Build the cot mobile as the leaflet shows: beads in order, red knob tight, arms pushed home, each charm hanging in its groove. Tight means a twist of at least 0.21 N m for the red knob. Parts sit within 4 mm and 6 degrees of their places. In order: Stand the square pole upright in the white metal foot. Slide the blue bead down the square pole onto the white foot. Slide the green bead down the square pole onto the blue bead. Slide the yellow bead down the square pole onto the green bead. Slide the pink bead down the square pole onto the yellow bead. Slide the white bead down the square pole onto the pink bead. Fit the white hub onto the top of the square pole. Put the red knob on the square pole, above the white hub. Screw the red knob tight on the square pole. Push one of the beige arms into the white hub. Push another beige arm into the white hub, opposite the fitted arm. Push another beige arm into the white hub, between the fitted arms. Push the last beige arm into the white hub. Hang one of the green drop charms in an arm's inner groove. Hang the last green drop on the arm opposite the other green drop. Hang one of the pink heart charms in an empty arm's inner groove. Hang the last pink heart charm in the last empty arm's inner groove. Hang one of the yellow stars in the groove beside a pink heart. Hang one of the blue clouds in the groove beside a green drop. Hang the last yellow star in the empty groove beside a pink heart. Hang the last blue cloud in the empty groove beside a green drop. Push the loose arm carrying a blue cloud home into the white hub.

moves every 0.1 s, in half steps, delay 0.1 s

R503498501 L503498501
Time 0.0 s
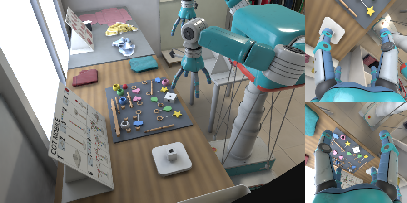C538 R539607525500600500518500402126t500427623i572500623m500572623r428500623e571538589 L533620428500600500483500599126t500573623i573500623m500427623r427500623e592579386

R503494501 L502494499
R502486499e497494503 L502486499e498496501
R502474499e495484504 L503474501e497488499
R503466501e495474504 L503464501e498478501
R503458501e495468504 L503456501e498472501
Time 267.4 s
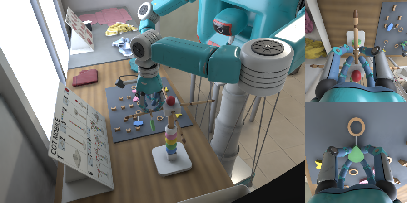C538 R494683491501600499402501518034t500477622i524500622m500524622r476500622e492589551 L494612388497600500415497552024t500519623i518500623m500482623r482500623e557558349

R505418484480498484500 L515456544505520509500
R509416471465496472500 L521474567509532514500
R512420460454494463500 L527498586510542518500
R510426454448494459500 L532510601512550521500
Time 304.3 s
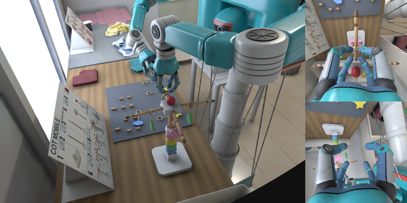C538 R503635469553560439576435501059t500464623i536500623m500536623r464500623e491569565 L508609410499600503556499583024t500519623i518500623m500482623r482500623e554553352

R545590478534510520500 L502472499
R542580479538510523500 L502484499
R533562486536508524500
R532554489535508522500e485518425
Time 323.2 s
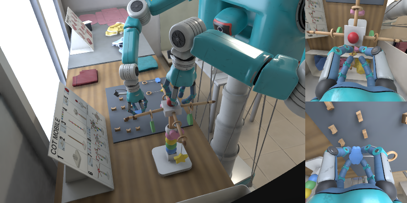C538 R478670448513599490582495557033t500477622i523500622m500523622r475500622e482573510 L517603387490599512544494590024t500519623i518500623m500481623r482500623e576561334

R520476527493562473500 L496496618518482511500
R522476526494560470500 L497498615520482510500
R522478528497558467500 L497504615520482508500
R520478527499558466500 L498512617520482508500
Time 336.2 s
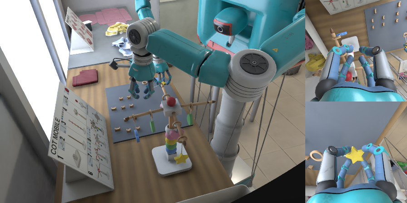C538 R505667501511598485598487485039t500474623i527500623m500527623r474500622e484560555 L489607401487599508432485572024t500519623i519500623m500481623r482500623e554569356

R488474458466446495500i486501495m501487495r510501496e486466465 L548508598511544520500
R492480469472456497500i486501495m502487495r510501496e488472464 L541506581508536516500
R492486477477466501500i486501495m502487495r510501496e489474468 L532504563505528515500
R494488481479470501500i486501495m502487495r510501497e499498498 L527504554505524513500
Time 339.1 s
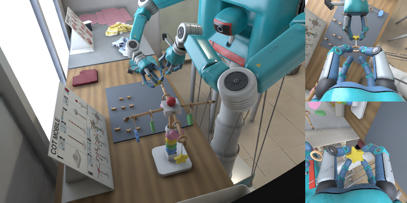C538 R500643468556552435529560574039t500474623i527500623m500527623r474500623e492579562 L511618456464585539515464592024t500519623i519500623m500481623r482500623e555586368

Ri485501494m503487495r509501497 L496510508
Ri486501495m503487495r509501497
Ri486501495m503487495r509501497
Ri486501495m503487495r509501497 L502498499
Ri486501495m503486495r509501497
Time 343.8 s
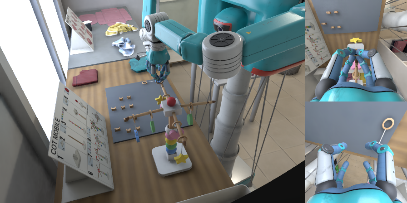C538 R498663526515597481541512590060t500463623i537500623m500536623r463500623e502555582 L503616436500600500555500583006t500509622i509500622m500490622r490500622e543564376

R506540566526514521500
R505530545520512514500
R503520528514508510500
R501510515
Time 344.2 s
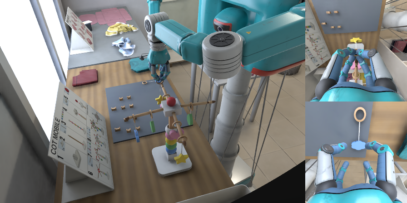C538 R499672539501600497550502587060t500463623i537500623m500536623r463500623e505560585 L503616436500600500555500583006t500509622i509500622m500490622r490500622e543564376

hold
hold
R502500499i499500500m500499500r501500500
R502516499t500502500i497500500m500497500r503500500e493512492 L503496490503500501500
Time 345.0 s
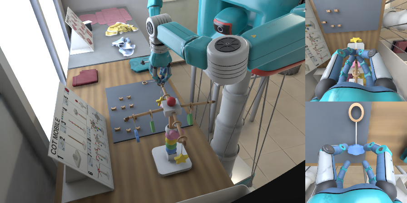C538 R499681540500600499550501586053t500466623i532500623m500532622r468500622e504566583 L504616431498600503556498583006t500509622i509500622m500490622r490500622e545564371

R500530500t500503499i495500499m500495499r505500499 L509496465
R500514500t500499501i503500501m500502501r498500501 L507496470500500500500
Rt500499500 L506496479
Rt500499501i504500501 L503498490m500504498r505501497
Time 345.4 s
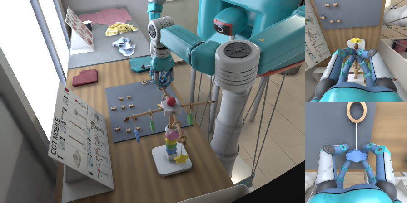C538 R499686540500600499550501586049t500468623i530500623m500530623r469500623e503572580 L506615424498600504556498583006t500509622i509500622m500490622r490500622e549564363

Ri504500500m500503500r497500500
Rm500503500
Ri503500500
Ri501500500m500501500
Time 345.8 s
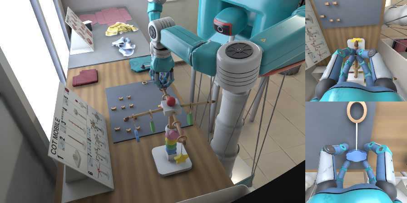C538 R499686540500600499550501586053t500467623i534500623m500533623r467500623e503572580 L506615423498600504556498583006t500509622i509500622m500490622r490500621e549564362

Rt500505499i496500500m500496500r504500500 Lt500497499i496501498r504501499
Rt500513499i489500500m500489500r511500500 Lt500499499i499500499m500501499r501500499
Ri489500500m500489500r511500500 Lt500501500i501500500m500499500r499500500
Rt500510500i488500500m500488500r511500500 Lt500502500i502500500m500498500r498500500
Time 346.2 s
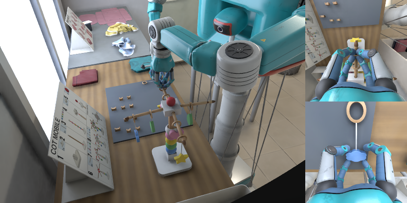C538 R499686540500600499550501586041t500475623i529500623m500529623r472500623e503572580 L506615423498600504556498583007t500510622i510500622m500489622r490500622e549564362

Rt500499500i495500500m500495500r505500500 Lt500503500i503500500m500497500r497500500
R502500499t500502499i497500499m500497499r503500499 Lt500504500i504500500m500496500r496500500
Rt500506497i492500496m500492496r508500496 Lt500506500i507500500m500494500r494500500
Rt500510496i487500494m500487494r513500494 Li506500501m500495501r495500501
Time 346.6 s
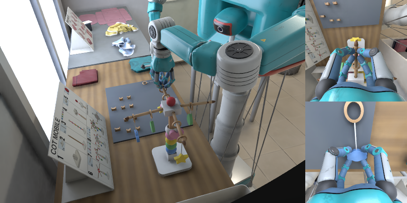C538 R499686540500600499550501586035t500477623i525500624m500525624r475500624e503572580 L506615423498600504556498583014t500514622i513500622m500486622r486500622e549564362

Lt500504501
Lm500498501r498500501
hold
hold
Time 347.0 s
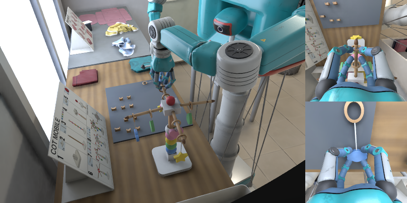C538 R499686540500600499550501586032t500478623i524500623m500524623r476500623e503572580 L506615423498600504556498583023t500518623i518500623m500482623r482500623e549564362

hold
hold
hold
hold
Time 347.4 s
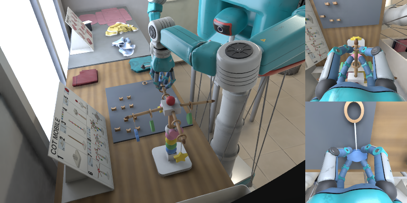C538 R499686540500600499550501586032t500478623i524500623m500524623r476500623e503572580 L506615423498600504556498583023t500519623i518500623m500482623r482500623e549564362

hold
hold
hold
R500480500 L502482499
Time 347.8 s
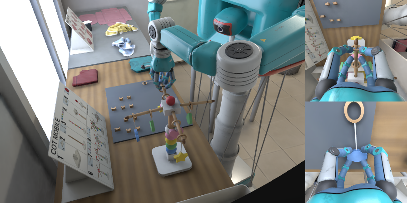C538 R499686540500600499550501586032t500478623i524500623m500524623r476500623e503572580 L506615423498600504556498583023t500519623i518500623m500482623r482500623e549564362

R501460497497498499500 L503464503
R501442485493486498500 L505454515508492504500
R500432470488472496500 L510456530515484506500
R500442456483462493500 L516478547522478509500
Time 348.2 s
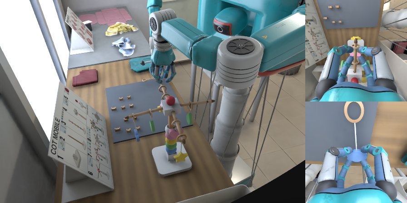C538 R499677538501600495544504590032t500478623i524500623m500524623r476500623e504566582 L506608425496600508553496585023t500519623i518500623m500482623r482500623e549562362

R498460446478454491500 L519502561528470514500
R498470439475448489500 L521516573534464518500
R497474436473444490500 L521520580536462519500
R498474433470442491500e469490466 L521518573533464516500e517570513
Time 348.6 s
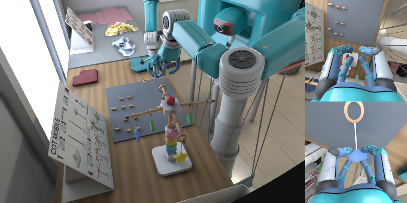C538 R499669525512597481510518598032t500478623i524500623m500524623r476500623e500559580 L510609440481594527533480592023t500519623i518500623m500482623r482500623e551568361

R498474433466444495500 L519514561528470514500
R498474433463444498500 L514510546520478510500
R498474433462446500500 L510504530515486507500
R500476432461448503500 L508500516
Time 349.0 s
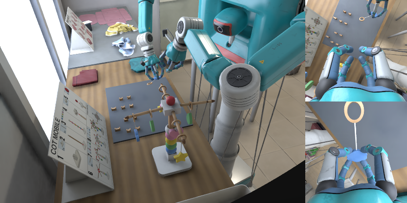C538 R498663510527590465471542586032t500478623i524500623m500524623r476500623e495558574 L513612452466586539517465592023t500519623i518500623m500482623r482500623e554581365

R499474430458448506500 L504500505
R498474433456450507500 L500498500500500500500
R498476433455452509500 L500498500
R500476432453454512500i488499495r512499495
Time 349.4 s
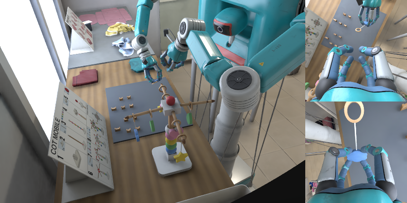C538 R498658494539578451441562552032t500478623i524500623m500524623r476500623e494566572 L513612453465585540515463592023t500519623i518500623m500482623r482500623e555583365

R500474432452456514500i488499495r512499495
R500472432450460515500i488499496r512499496
R502468432452462514500i488499496r512499496
R508460436460468512500i488499496r512499496
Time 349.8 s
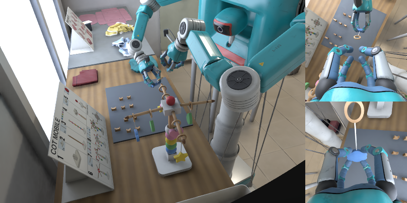C538 R498652479549562439425566506032t500478623i524500623m500524623r476500623e495576568 L513612453465585540515463592023t500519623i518500623m500482623r482500623e555583365

R512452443467476509500i488498495r512499495
R514454461480488505500i488498495r512498495
R514464478492496503500i488498495r512498495
R508480491i488498495r512498495
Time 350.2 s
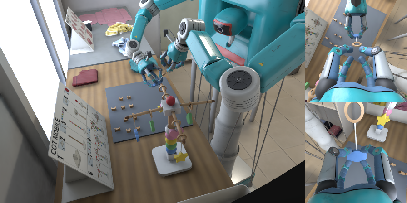C538 R500642468556552435422560482032t500478623i524500623m500524623r476500623e494581563 L513612453465585540515463592023t500519623i518500623m500482623r482500623e555583365

Ri488498495r512498495
R503498501i488498495r512498495
Ri488498495r512498495
Ri488498495r512498495 L501500502
Ri488498495r512498495 L500508506499498503500
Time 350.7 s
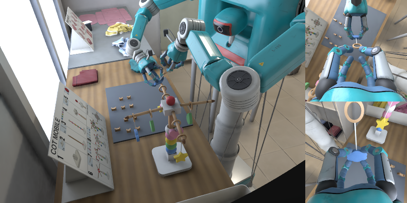C538 R501641467555552435422560482032t500478623i524500623m500524623r476500623e494580563 L513612453465585540515463592023t500519623i518500623m500482623r482500623e555583365

Ri488498495r512498495 L498520513498496505500
Ri488498495r512498495 L495526516496496506500
Ri488498496m499488496r512498496 L495526516
Ri488498496m499488496r512498496 L496522512499498503500
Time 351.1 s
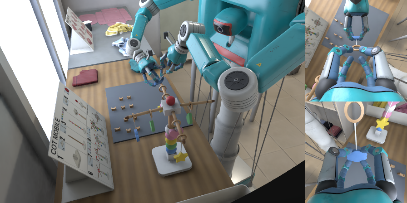C538 R501641467555552435422560482032t500478623i524500623m500524623r476500623e494580563 L512616456462584538514465593023t500519623i518500623m500482623r482500623e554585368

Ri488498495m499488495r512498495 L494516508
Ri488498495m499488495r512498495
Ri488498495m499488495r512498495
Rt500509496i488498495r512498495
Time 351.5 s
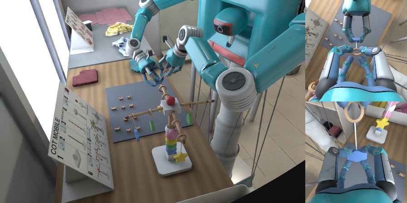C538 R501641467555552435422560482032t500478623i524500623m500524623r476500623e494580563 L511620457461584537514465593023t500519623i518500623m500482623r482500623e554587370

Ri488498495r512498495 L502498499
Ri488498495r512498495
Ri488498496m499488496r512498496
Ri489498496m499488496r512498496 Lt500494500i495500500m500504500r504500500
Ri489498495m499488495r512498495
Ri488498495m499488495r512498495 Lt500494500i495500500m500504500
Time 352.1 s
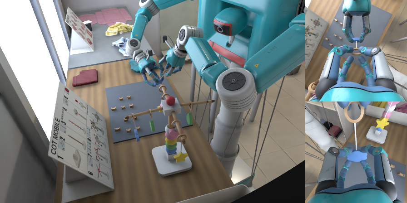C538 R501641467555552435422560482032t500479622i524500623m500524623r476500623e494580563 L511620457461584537514465593020t500516624i517500623m500483623r483500623e555587370

Ri488498495m499488495r512498495 Lt500496500i495500500m500505500r504500500
Ri488498496m499488496r512498496 Lt500498499i498500499m500502499r501500499
Ri489498496m499488496r512498496 Lt500494497i493500496m500507497r507500497
Ri489498496m499488496r512498496 Lt500493496i491500495m500508496r508500496
Ri488498495m499488495r512498495 Lt500496498i495500498m500504498r505500498
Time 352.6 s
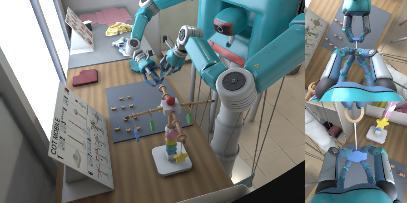C538 R501641467555552435422560482032t500479622i524500623m500524623r476500623e494580563 L511620457461584537514465593009t500511623i511500622m500488622r487500622e555587370

Ri488498495m499488495r512498495 Lr503500499
Ri488498495m499488495r512498495 Lt500498499m500503499
Ri488498496m499488496r512498496 Li497500499
Rt500504498i494499498m500494498r506499498
Rt500499500i499500500m500499500r501500500
Rt500499500i501500500m500501500r499500500
Rt500498500i503500500m500503500r497500500
Rt500497500i504500500m500504500r496500500
Rt500491500i508500500m500508500r492500500
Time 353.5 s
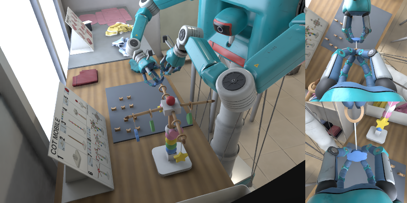C538 R501641467555552435422560482037t500476623i527500623m500526623r474500623e494580563 L511620457461584537514465593007t500509622i510500622m500489622r489500622e555587370

Ri506500500m500506500r494500500
hold
Rt500497500
hold
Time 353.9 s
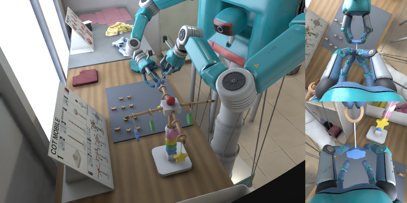C538 R501641467555552435422560482051t500468623i533500623m500533623r467500623e494580563 L511620457461584537514465593007t500509622i510500622m500489622r489500622e555587370

hold
hold
R497494503
R489488512
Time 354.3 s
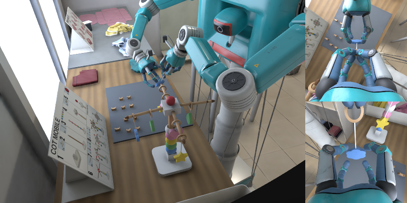C538 R501641467555552435422560482053t500467623i533500623m500533623r467500623e494580563 L511620457461584537514465593007t500509622i510500622m500489622r489500622e555587370

R484480520e497478510 L508496493499496496500
R478476529e499474515 L518496479496488493500
R479476526 L535494460493476486500
R484480522 L554492441490466478500
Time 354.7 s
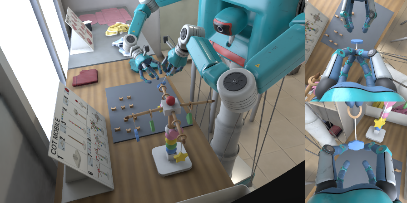C538 R496637472555552435422560482053t500467623i533500623m500533623r467500623e494576566 L513620454462586533506467594007t500509622i510500622m500489622r489500622e555587369

R492486513 L565492425488458472500
R498492505 L572492414485452469500i495500498m500505498r505500498
L577490410483448468500t500497499i494500497m500506497e514484461
L579490410481446470500r506500498e504446450
